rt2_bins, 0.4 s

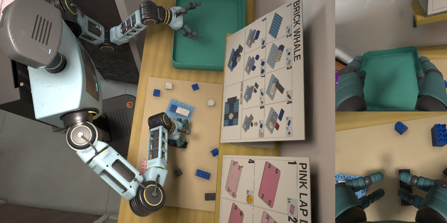R 411 -276 54, 45 -26 -85, -51 -86 0, 25, tips 19 -21 109, 19 21 109, -19 20 109, -19 -21 109. L 576 154 277, 88 -7 -47, -22 -93 -28, 112, tips 19 66 131, 19 -66 131, -19 -66 131, -19 66 131. Base. Camera 308 -390 1147, 5 22 -97, 96 -27 -1

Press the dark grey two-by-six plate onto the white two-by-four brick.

0 118 108 113 131 135 134 198 128 128 128 128 128 128 128 128 128 128 128 128 128 128 128 128 128 128 0 128 128 128 128 128 128 128 128 128 128 128 128 128 128 128
